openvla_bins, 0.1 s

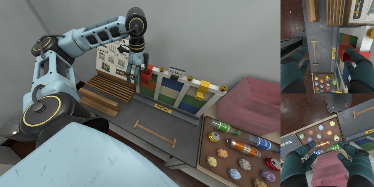R 455 151 266, 0 61 79, -68 -58 45, 55, tips 19 -36 131, 19 35 131, -19 36 131, -19 -36 131. L -12 -93 492, 1 60 80, 45 -71 54, 96, tips 19 56 131, 19 -56 131, -19 -55 131, -19 56 131. Base. Head 39 52. Camera 664, 0 -62 -79

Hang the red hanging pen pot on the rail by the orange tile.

128 128 128 128 128 128 127 128 128 128 128 128 128 128 128 128 128 128 128 122 135 123 128 128 128 219 128 128 128 128 128 128 128 128 128 128 128 128 128 128 128 128 128
